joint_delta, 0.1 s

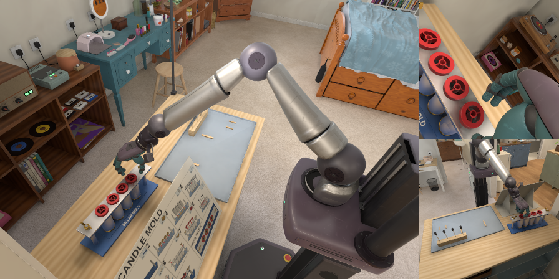R joints 18 59 33 81 -43 14 8, 689 91 163, 0 0 -100, 91 41 0, 47, tips 15 15 124, 24 77 125, 7 78 126, -10 42 56, -22 42 51. Torso joints 859. Base. Camera 279 539 891, 20 -69 -70, -93 -35 8

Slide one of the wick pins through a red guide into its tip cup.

R615503577521490532424499t500500500i500500500m500500500r500499506l500499503 B500500500
